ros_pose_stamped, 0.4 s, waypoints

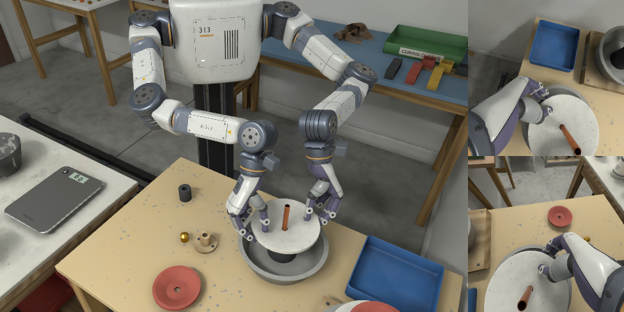R 725 -6 111, 33 41 -85, 23 -91 -35, 13, tips 16 33 124, 24 66 126, 6 56 126, -10 43 56, -22 42 51. L 712 124 116, 37 -58 -73, -16 -81 56, 9, tips 15 -39 124, 23 -66 125, 5 -58 126, -10 -43 56, -22 -42 51. Base. Camera 1250 -162 782, -76 14 -63, 18 98 0
right_pose: {position: {x: 0.7245, y: -0.0060, z: 0.1114}, orientation: {x: -0.958, y: -0.082, z: -0.189, w: 0.198}}
right_gripper: {position: 0.0126}
right_thumb: {thumb_x: 0.0156, thumb_y: 0.0335, thumb_z: 0.1238}
right_index: {index_x: 0.0238, index_y: 0.0659, index_z: 0.1255}
right_middle: {middle_x: 0.0065, middle_y: 0.0563, middle_z: 0.1258}
right_ring: {ring_x: -0.0104, ring_y: 0.0429, ring_z: 0.0559}
right_little: {little_x: -0.0222, little_y: 0.0420, little_z: 0.0508}
left_pose: {position: {x: 0.7123, y: 0.1241, z: 0.1160}, orientation: {x: 0.929, y: -0.019, z: 0.207, w: 0.306}}
left_gripper: {position: 0.0087}
left_thumb: {thumb_x: 0.0149, thumb_y: -0.0386, thumb_z: 0.1235}
left_index: {index_x: 0.0231, index_y: -0.0661, index_z: 0.1249}
left_middle: {middle_x: 0.0054, middle_y: -0.0584, middle_z: 0.1256}
left_ring: {ring_x: -0.0102, ring_y: -0.0430, ring_z: 0.0561}
left_little: {little_x: -0.0219, little_y: -0.0415, little_z: 0.0507}
base: {forward: 0.0000, left: 0.0000, turn_left: 0.000}

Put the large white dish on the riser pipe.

right_pose: {position: {x: 0.7217, y: -0.0083, z: 0.1199}, orientation: {x: -0.959, y: -0.083, z: -0.189, w: 0.195}}
right_gripper: {position: 0.0659}
right_thumb: {thumb_x: 0.0150, thumb_y: 0.0048, thumb_z: 0.1243}
right_index: {index_x: 0.0238, index_y: 0.0919, index_z: 0.1255}
right_middle: {middle_x: 0.0065, middle_y: 0.0900, middle_z: 0.1251}
right_ring: {ring_x: -0.0099, ring_y: 0.0402, ring_z: 0.0606}
right_little: {little_x: -0.0217, little_y: 0.0399, little_z: 0.0544}
left_pose: {position: {x: 0.7094, y: 0.1271, z: 0.1239}, orientation: {x: 0.929, y: -0.020, z: 0.207, w: 0.305}}
left_gripper: {position: 0.0628}
left_thumb: {thumb_x: 0.0148, thumb_y: -0.0102, thumb_z: 0.1245}
left_index: {index_x: 0.0231, index_y: -0.0944, index_z: 0.1249}
left_middle: {middle_x: 0.0054, middle_y: -0.0880, middle_z: 0.1244}
left_ring: {ring_x: -0.0102, ring_y: -0.0423, ring_z: 0.0603}
left_little: {little_x: -0.0214, little_y: -0.0399, little_z: 0.0553}
base: {forward: 0.0000, left: -0.0001, turn_left: 0.000}
